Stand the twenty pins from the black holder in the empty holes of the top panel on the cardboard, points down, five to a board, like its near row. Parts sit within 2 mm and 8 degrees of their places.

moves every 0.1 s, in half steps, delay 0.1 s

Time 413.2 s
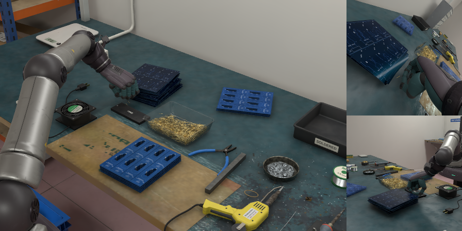C531 R456698600506600505598495478000t518538606i519551607m507544568r490542560l479540555e417627513

R498484477490454497500
R497484475490454497500
R497484475490454497500
R497486475490454497500
R497488475490456497500
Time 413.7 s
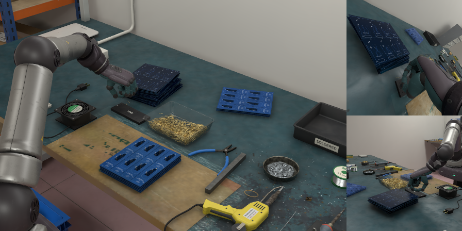C531 R455695595507600499599493514000t518538606i519551607m507544568r490542560l479540555e418614504

R499488475490456497500
R499490475491456499500
R499490475491454499500
R499490475491454499500
R498492473490454497500e526468462
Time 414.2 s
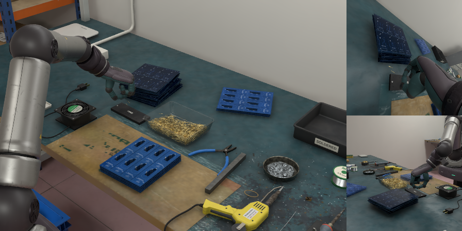C531 R455693590509599495588494547000t518538606i519551607m507544568r490542560l479540555e420604496

R500494472490454497500
R499496475490456497500
R500500477491462499500
R499502481493468498500
R501504487496476500500
